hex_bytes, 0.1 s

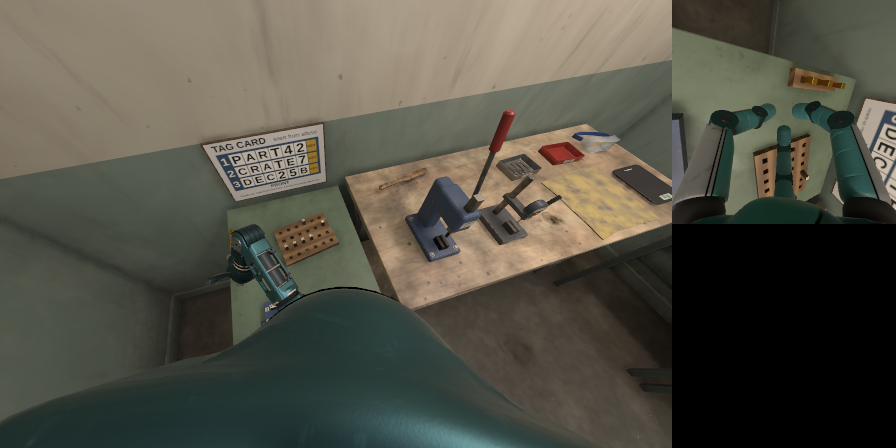R -317 720 291, -39 85 36, 8 -36 93, 24, tips 0 -20 152, 18 10 153, -18 10 153. Base. Camera 844, 0 84 54, 100 0 0

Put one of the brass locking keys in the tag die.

87885B84088E7118C5D66800800800800800800800800800800800800
